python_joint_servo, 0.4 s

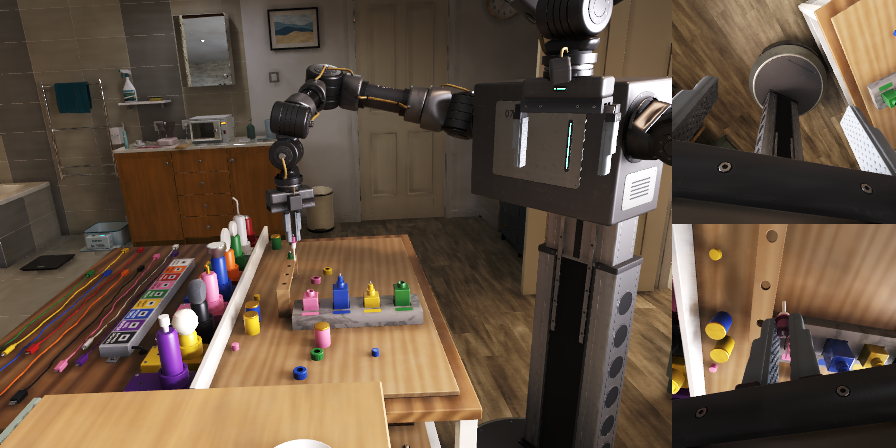R joints 112 46 -122 98 -72 12 -121, 528 -386 190, 0 -1 -100, -99 16 0, 11. L joints 153 31 -118 127 -65 46 -164, 380 220 433, 0 0 -100, 23 -97 0, 110. Torso joints 763. Base. Camera 1038 647 580, -50 -81 -30, -84 54 -5
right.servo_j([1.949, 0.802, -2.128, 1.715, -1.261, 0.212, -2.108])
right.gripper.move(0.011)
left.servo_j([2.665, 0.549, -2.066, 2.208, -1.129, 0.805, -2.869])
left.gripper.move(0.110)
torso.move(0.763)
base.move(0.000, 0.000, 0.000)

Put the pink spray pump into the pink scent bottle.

right.servo_j([1.869, 0.613, -2.072, 1.711, -1.208, 0.190, -2.145])
right.gripper.move(0.000)
base.move(0.000, 0.000, -0.001)
